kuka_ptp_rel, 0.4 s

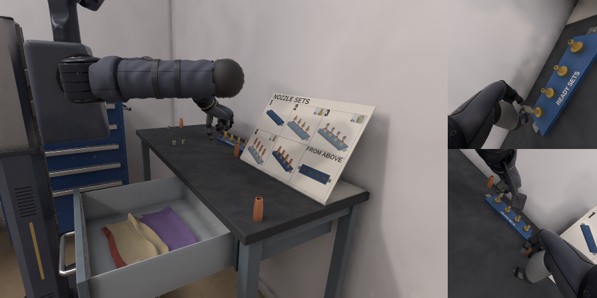R joints 94 35 -100 115 52 -73 80, 528 -73 888, 0 0 -100, 99 13 0, 17, tips 15 24 124, 15 69 125, 6 44 74, -10 41 66, -21 39 60. L joints 99 22 -117 83 45 -54 61, 699 116 869, 26 31 -91, -93 33 -16, 3, tips 14 -34 124, 16 -60 125, 7 -45 62, -10 -43 56, -22 -42 51. Torso joints 612. Base. Camera 4 -938 1147, 52 80 -30, 84 -54 3

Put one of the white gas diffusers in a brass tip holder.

R: GRIP(17.1)
L: PTP_REL {A1 -0.63, A2 0.18, A3 -0.11, A4 0.20, A5 -0.94, A6 0.08, A7 0.64}
L: GRIP(0.0)
